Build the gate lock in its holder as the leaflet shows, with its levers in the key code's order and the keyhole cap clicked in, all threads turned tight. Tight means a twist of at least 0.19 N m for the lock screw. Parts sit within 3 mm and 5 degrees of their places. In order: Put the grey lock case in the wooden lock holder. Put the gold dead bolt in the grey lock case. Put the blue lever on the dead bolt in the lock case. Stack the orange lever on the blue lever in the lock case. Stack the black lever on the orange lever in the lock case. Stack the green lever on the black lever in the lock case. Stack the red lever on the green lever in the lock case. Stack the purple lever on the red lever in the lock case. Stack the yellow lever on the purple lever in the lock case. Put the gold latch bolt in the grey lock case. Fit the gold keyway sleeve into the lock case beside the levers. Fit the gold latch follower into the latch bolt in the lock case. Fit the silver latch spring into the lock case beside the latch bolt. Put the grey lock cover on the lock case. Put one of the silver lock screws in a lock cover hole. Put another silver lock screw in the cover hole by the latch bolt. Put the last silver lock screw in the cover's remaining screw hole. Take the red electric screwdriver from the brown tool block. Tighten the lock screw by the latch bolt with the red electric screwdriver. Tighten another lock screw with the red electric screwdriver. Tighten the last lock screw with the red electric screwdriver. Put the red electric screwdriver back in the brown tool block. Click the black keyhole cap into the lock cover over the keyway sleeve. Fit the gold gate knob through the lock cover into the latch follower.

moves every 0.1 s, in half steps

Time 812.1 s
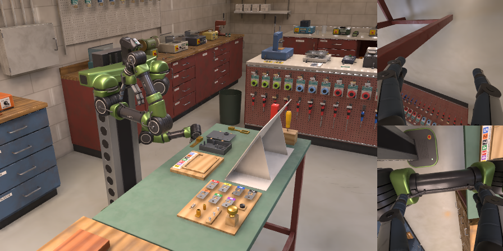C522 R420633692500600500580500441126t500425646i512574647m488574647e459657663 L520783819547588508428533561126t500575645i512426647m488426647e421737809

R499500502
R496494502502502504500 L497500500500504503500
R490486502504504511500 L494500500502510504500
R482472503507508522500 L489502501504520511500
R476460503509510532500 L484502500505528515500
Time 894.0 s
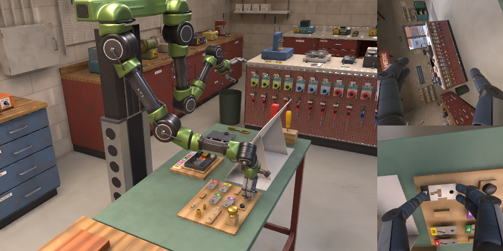C522 R563710584500600500450500413057t500465645i512539647m488539647e473632590 L573617772583532547462592504120t500569645i512432647m488432647e490643702

Rt500505500i500501500
Rt500502500i500498500m500498500
Rt500508498i500493499m500493499
Rt500513497i500488499m500488499
Rt500515496i500488498m500488498
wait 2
R496484499
R492466501
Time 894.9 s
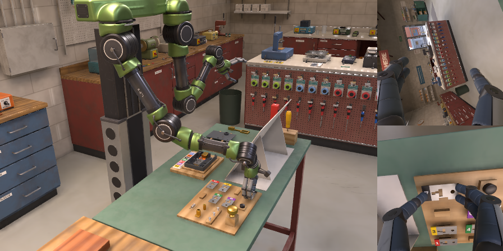C522 R563709584500600500450500413054t500467645i512538646m488538646e473632590 L573617772583532547462592504120t500569645i512432647m488432647e490643702

R474452512500500500500
R448450523
R418454539
R396456552
R388460567498500499500
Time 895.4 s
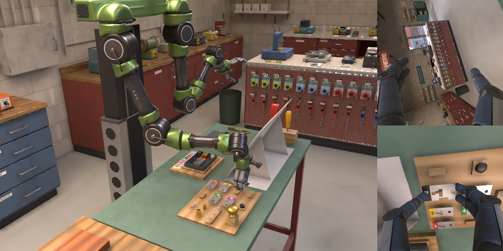C522 R553700589500600500450500413054t500467645i512538646m488538646e459639594 L573617772583532547462592504120t500569645i512432647m488432647e490643702

R389464578
R395470592
R405474603501502498500
R415480612
R424484617500502500500
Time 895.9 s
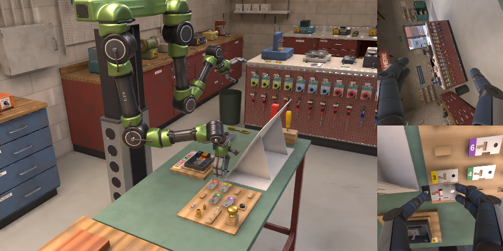C522 R532694608502600499449500414054t500467645i512538646m488538646e436643601 L573617772583532547462592504120t500569645i512432647m488432647e490643702

R432488624
R439492627
R445494630
R448498632501500498500
R448500632
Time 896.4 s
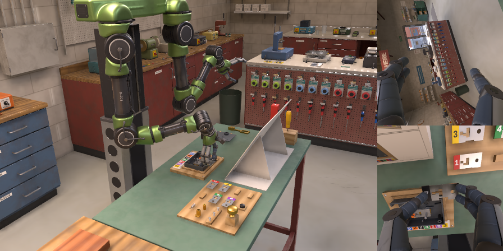C522 R521693631501600498449499414054t500467645i512538646m488538646e426644600 L573617772583532547462592504120t500569645i512432647m488432647e490643702

R448502632502500501500
R447502627503498503500
R448506620
R458518591
R473532558504498501500
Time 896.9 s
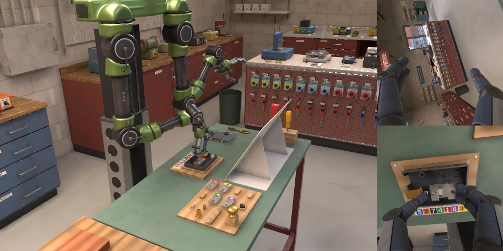C522 R510694659501600498449499414054t500467645i512538646m488538646e427644600 L573617772583532547462592504120t500569645i512432647m488432647e490643702

R483532528
R491526511
R496518502
R498512499
R498508499
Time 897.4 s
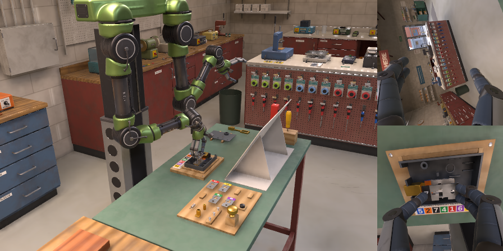C522 R509699663500600500450500413054t500467645i512538646m488538646e428644600 L573617772583532547462592504120t500569645i512432647m488432647e490643702

hold
hold
hold
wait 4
R499498502
R499502502
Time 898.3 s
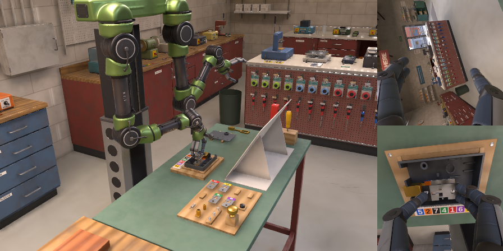C522 R509700663500600500450500413054t500467645i512538646m488538646e428644600 L573617772583532547462592504120t500569645i512432647m488432647e490643702

R499508502
R497514500
R498520499
R498524499
R498526499
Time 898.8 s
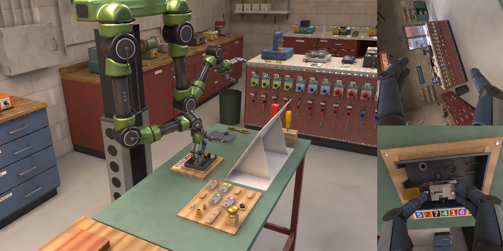C522 R509704663500600500450500413054t500467645i512538646m488538646e428644600 L573617772583532547462592504120t500569645i512432647m488432647e490643702

hold
hold
R497502500
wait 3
Rt500513498i500489499m500490499
Rt500505499i500494499m500494499
Rt500497500i500499500m500499500
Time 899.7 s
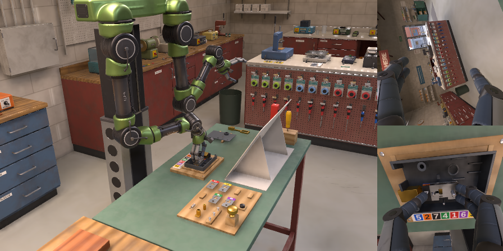C522 R509706664500600500450500413054t500467645i512538646m488538646e428644600 L573617772583532547462592504120t500569645i512432647m488432647e490643702

Rt500494500i500501500m500501500
Rt500494500i500501500m500501500
hold
R498490499
R498474499t500497501
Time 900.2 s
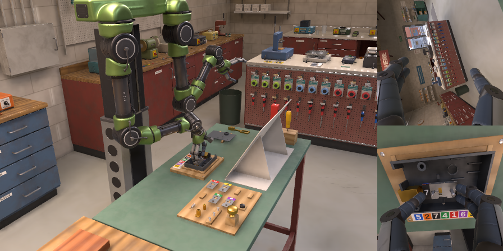C522 R509705663500600500450500413060t500461645i512538646m488538646e428644600 L573617772583532547462592504120t500569645i512432647m488432647e490643702

R498458499
R498450499t500500501
R497456497t500501500
hold
hold
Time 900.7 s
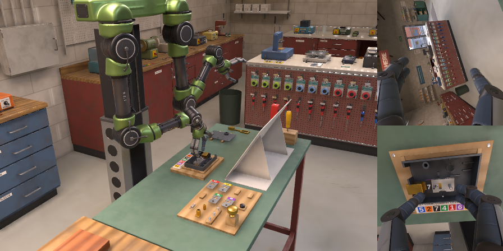C522 R509697663500600500450500413060t500461646i512538646m488538646e428644600 L573617772583532547462592504120t500569645i512432647m488432647e490643702

R497496500
hold
hold
R500496482t500498500i500501500m500501500
R504494459
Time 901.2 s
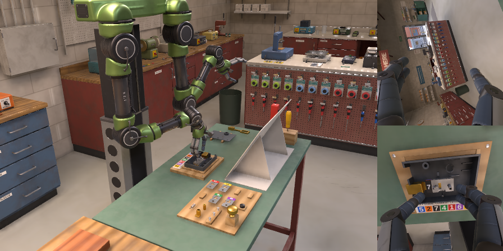C522 R509697662500600500450500413061t500460646i512538646m488538646e428644600 L573617773583532547462592504120t500569645i512432647m488432647e490643702

R511490424499502502500t500499500
R515486398500502503500i500501500m500501500
R517486377500502503500
R517492366500502503500
R516498360
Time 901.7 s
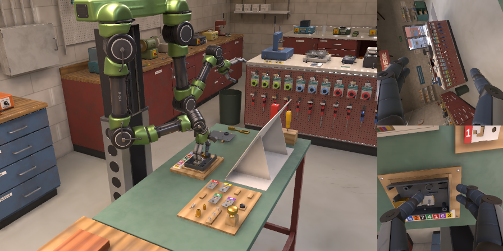C522 R512695640498600501449500414062t500460646i512539646m488539646e423643599 L573617772583532547462592504120t500569645i512432647m488432647e490643702

R516504360
R515508359497498500500
R515512359
R516516360497498497500
R518516359497498497500
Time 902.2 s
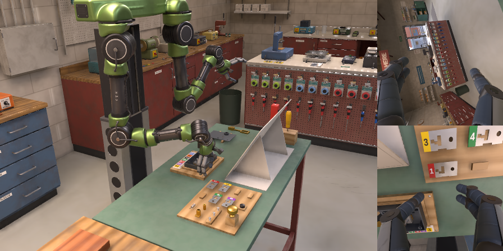C522 R516697612499600500450500414062t500460646i512539646m488539646e422643601 L573617772583532547462592504120t500569645i512432647m488432647e490643702

R520514358497498497500
R525508359
R528500362
R531498370498500499500
R525508399
